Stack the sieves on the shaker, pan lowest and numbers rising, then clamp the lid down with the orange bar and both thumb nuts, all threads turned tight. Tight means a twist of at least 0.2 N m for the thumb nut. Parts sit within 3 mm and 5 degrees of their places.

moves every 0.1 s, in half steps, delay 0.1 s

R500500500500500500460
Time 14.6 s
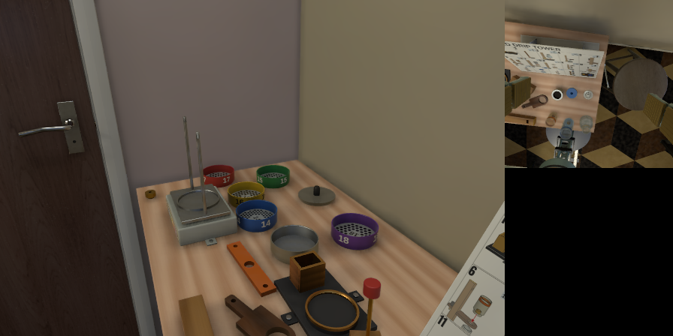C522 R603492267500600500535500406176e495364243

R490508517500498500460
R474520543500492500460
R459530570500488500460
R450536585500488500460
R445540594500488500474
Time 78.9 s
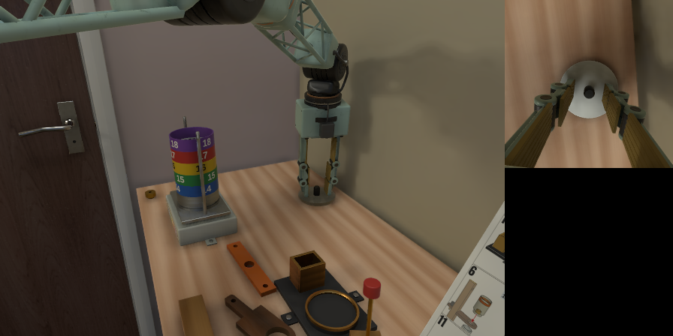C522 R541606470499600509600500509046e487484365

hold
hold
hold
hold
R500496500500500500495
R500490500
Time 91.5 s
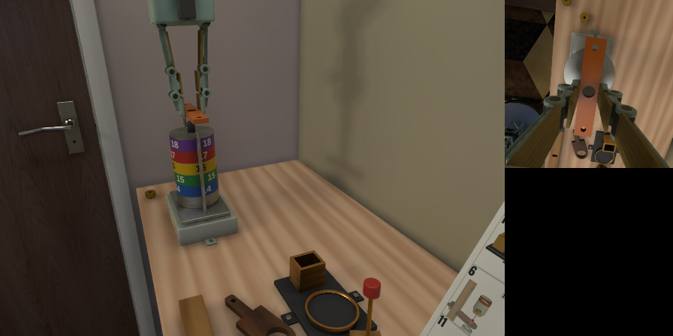C522 R464540442501600498593500536031e438395344

hold
hold
R502498498502500500500
hold
hold
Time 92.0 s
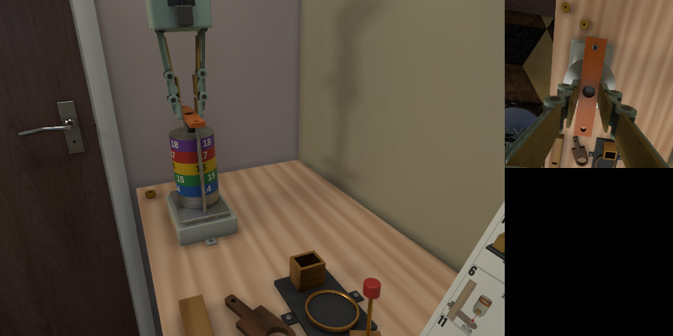C522 R462542444500600500593500536031e438397346

hold
R498502502
R498506502
R500510500
R500510500
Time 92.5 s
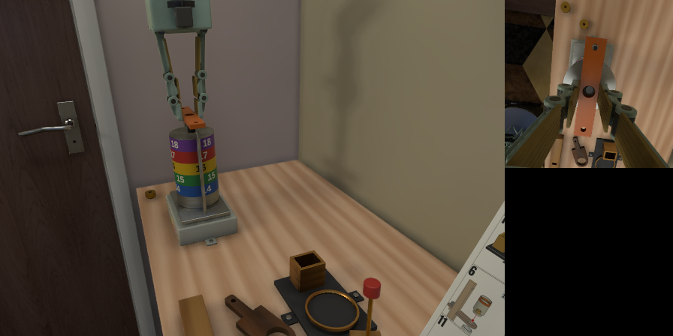C522 R462543444500600500593500536031e438397346

R500510500
R500512500
R500512500
R500512500
R500510500
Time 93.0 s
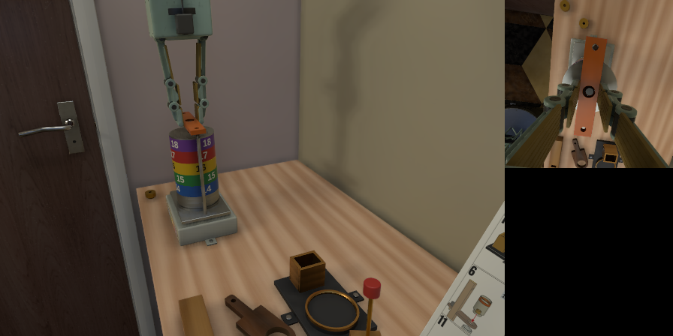C522 R462546444500600500593500536031e438398347

R500512500
R500510500
R500512500
R500510500
R500510500
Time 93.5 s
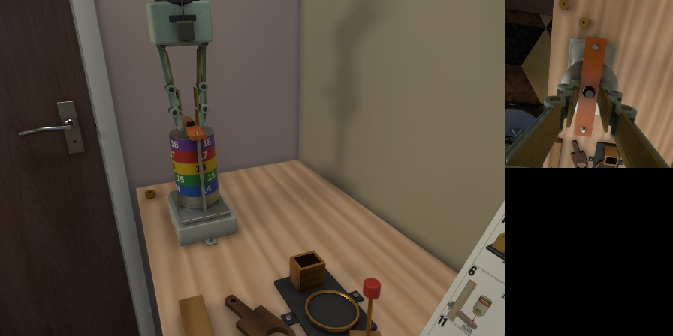C522 R462549444500600500593500536031e438400348

R500510500
R500510500
R500510500
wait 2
R500506500500500500518
R500502500
R500498500
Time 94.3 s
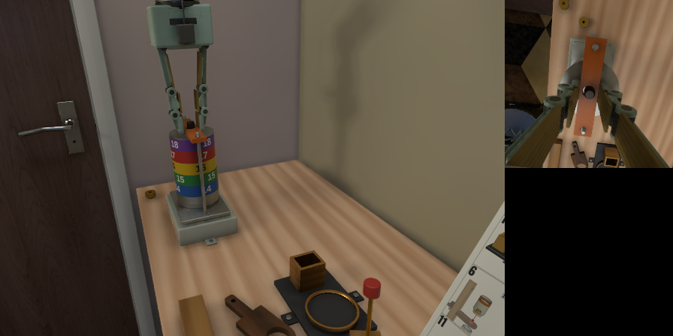C522 R462550444500600500593500536031e439401349

R500490500
R500476500
R498460502500498500500
R489456513496486496500
R477464530489470495500
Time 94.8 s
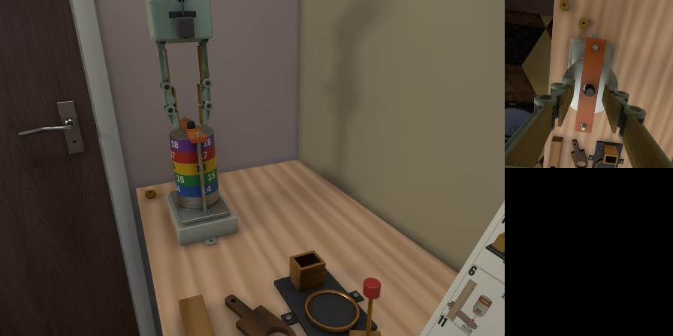C522 R462546444500600500593500536050e438398347

R458482558485460491500
R446494580483456490500
R436510589485456487500
R438528584487458487500
R447550572491460487500
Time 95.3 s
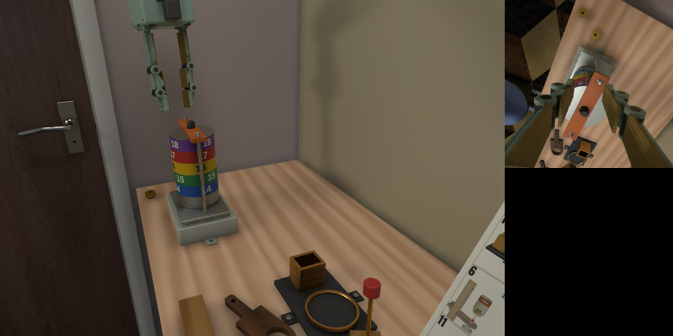C522 R450541462510599489574501567050e425418364

R456572563493462489500
R468594547497476492500
R477606534
R486614521
R491618513
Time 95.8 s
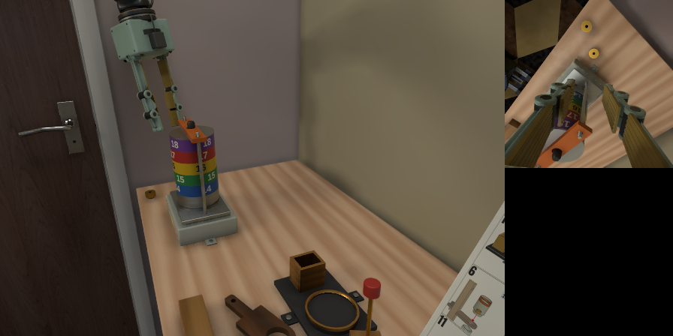C522 R441559474518597486558501581050e418439374

R497618508
R500614504
R500608500
R500596500
R500578500
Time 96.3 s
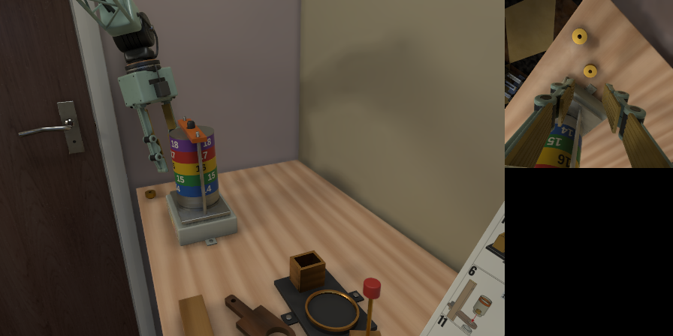C522 R440588476519597486558501581050e417456380

R500560500
R500532500
R500512500
hold
hold
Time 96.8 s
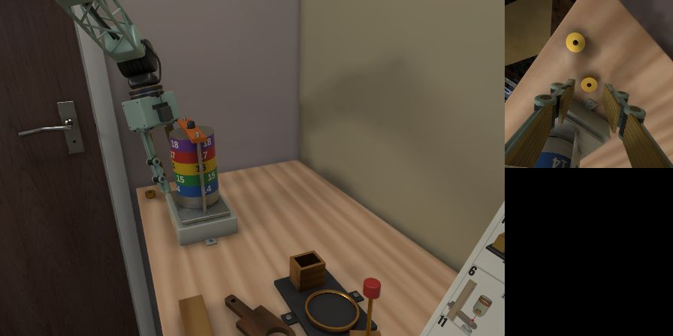C522 R440601476519597487558500581050e417464382

R500512500
R500524500
R500530500
R500526500
R500520500
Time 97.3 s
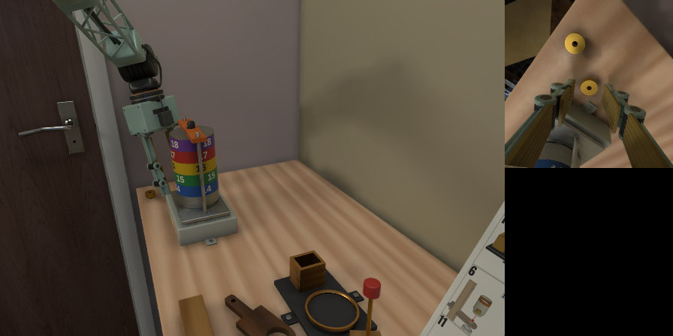C522 R440605476518597487558500581050e418466383

R500520500
hold
hold
hold
R500500500
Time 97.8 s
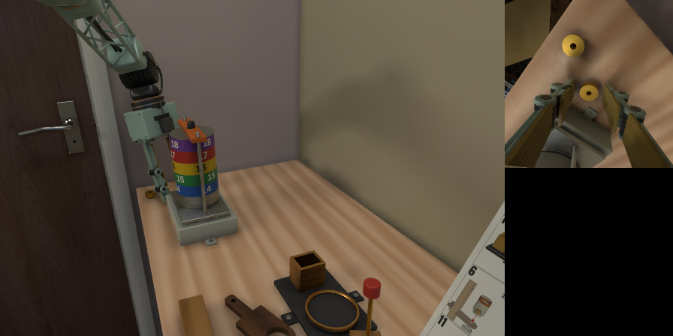C522 R440608476519597487558500581050e418469383

R500502500500500500475
hold
hold
hold
hold
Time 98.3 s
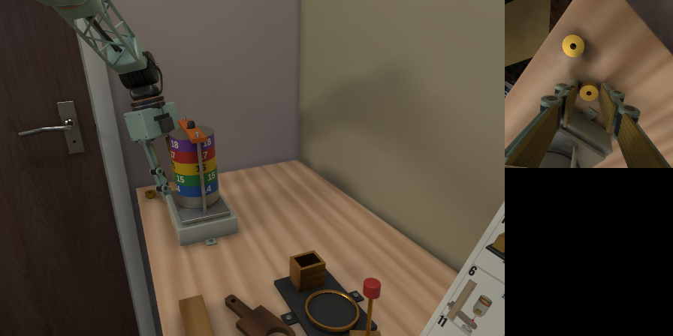C522 R440609476518597487558500581031e418469383

hold
R500498500
R500494500500500500495
R500488500500498500500
R500466500500486500500
R500442500498474500500
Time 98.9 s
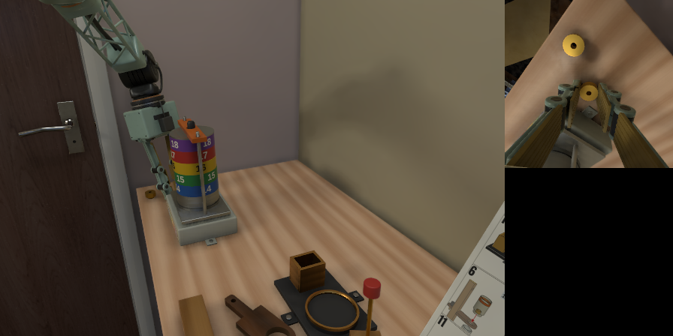C522 R440608476519597488558499582029e418468383

R500412500500460500500
R500396502500452500500
R500386500498448500500
R500386500496448500500
R502390500496448500500
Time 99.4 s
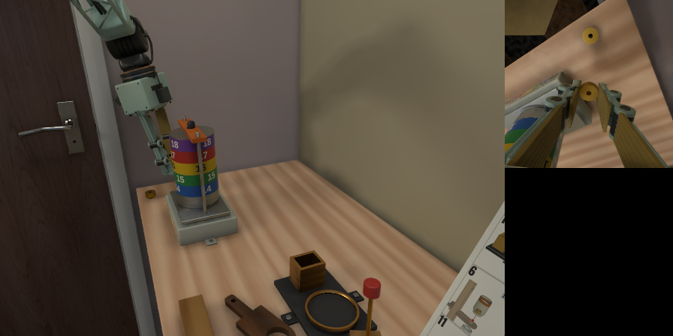C522 R440586476522598496525499597029e416445377

R502388498498448500500
R504388496500448500500
R507388493498448500500
R515392486498448500500
R520400480498448500500
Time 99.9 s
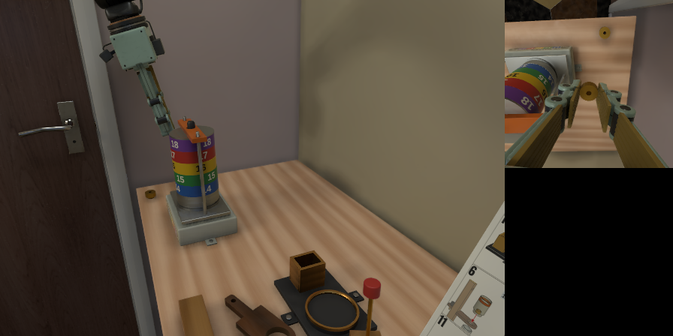C522 R441557475522597506477499597029e416420365

R529420471498448500500
R537444464498448500500
R548476455498448500500
R551494449498450500500
R544512457498454500500
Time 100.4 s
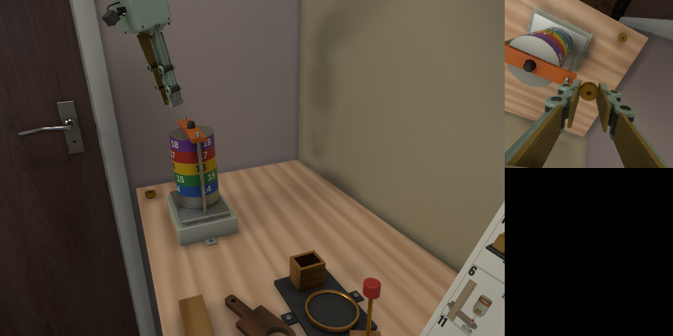C522 R449539467518597515435500576029e422400351

R529522471498462500500
R513518487498478500500
R504508496498492500500
hold
hold
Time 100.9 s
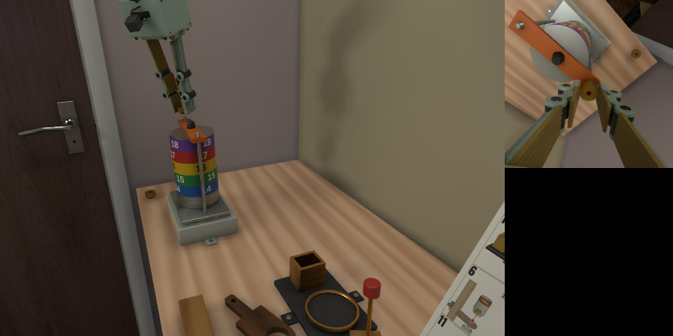C522 R455542460512597519416500555029e428395347

hold
R500502500
R502506500
R502510500
R500510500
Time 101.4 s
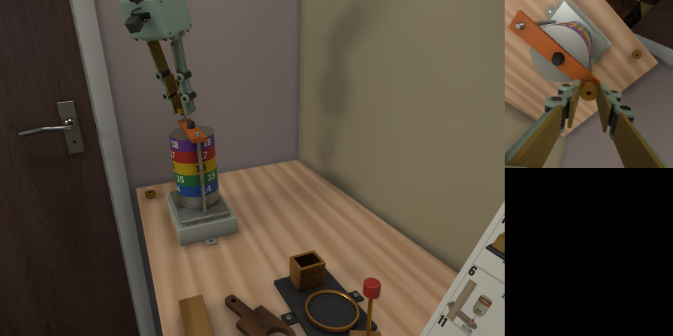C522 R456544460512597519417500555029e428396347

R500510500
R500510500
R500510500
R500510500
R500498500
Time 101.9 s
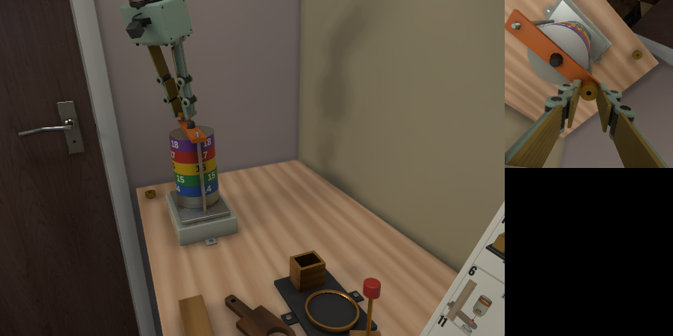C522 R456546460512597519417500555029e429397348

hold
hold
hold
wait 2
R502500498500500500510
hold
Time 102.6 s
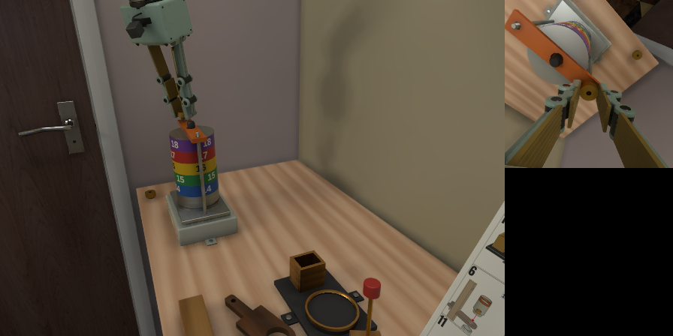C522 R456546460512597519417500555029e429397348

hold
hold
R500500502494496503500
R500500502483488508500
R502502504475482513500
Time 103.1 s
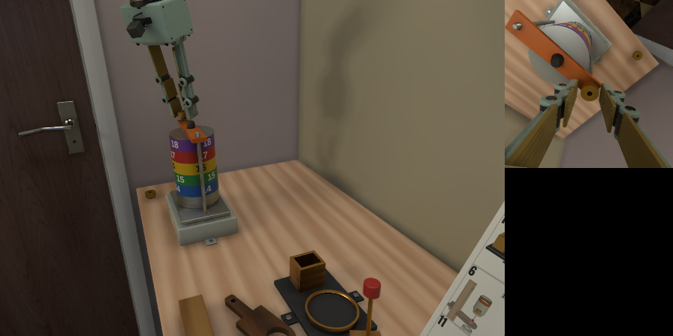C522 R456545460512598518416500554039e429397348

R503506506472478517500
R500504504477480514500
R500504502489484507500
R500500498496488502500
hold
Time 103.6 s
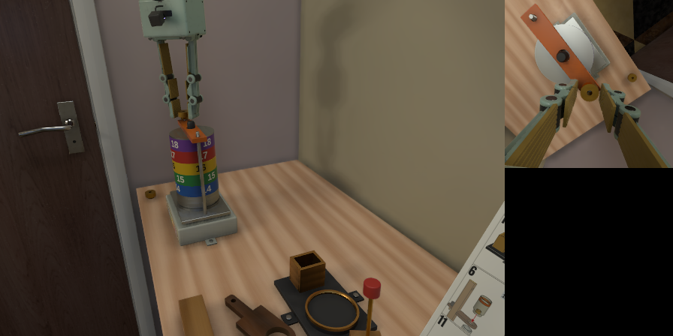C522 R456546461500600500408500539039e435410357

hold
hold
hold
R500502500500500500483
hold
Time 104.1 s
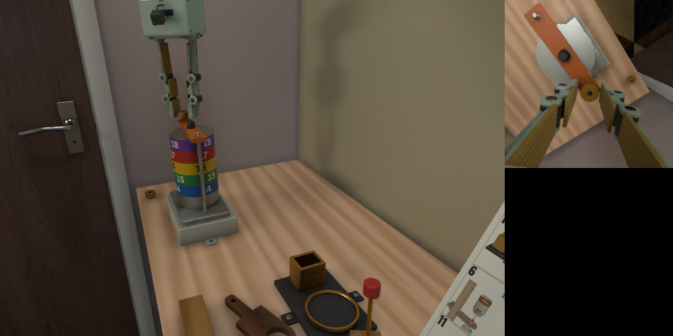C522 R456546461500600500407500537039e435410357

hold
hold
hold
hold
R502498500500520500493
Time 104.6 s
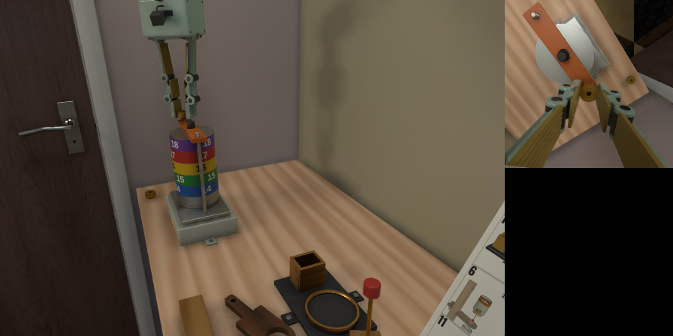C522 R456546461500600500407500537028e435410357

R502498500500552500504
R502498500500574500500
R502498500500582500500
R502498500500586500500
R502498500500586500500
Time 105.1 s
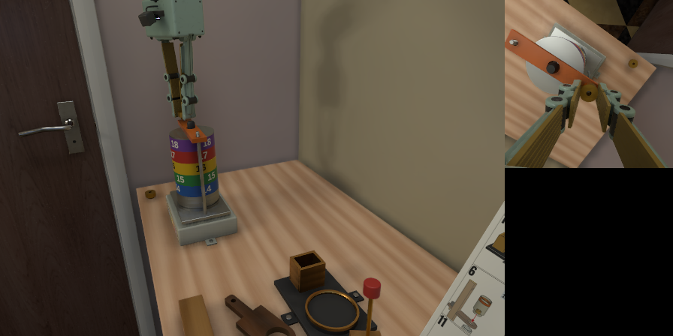C522 R456546461500600500433500574028e435410357

R502498500500584500500
R502498500500584500500
R502498498500584500500
R502498498500586500500
R502498498500586500500
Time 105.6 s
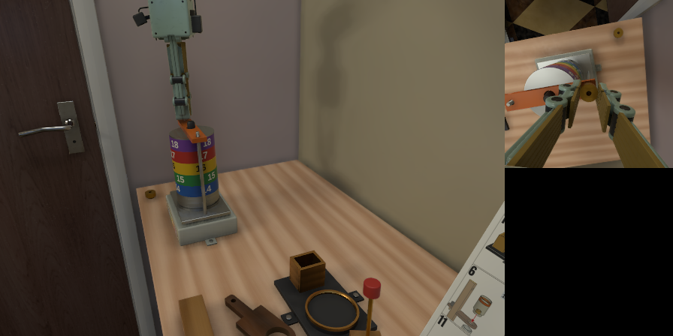C522 R456546461500600500502500600028e435410357

R502498498500584500500
R502498498500584500500
R502498498500584500500
R502498498500586500500
R502498498500586500500
